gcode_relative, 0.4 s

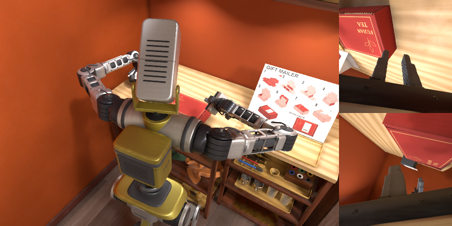R 514 -37 152, 57 68 -45, -78 28 -56, 0. L 522 288 149, 15 -51 -85, 48 79 -38, 25. Base. Camera -528 -335 1036, 66 33 -67, 44 -90 -2

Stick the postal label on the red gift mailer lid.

T1 G91 G1 X19.7 Y14.3 Z2.6 A-25.9 B-3.9 C12.7 S0.0
T2 G91 G1 X22.1 Y76.5 Z4.1 A-11.7 B9.3 C30.8 S25.5
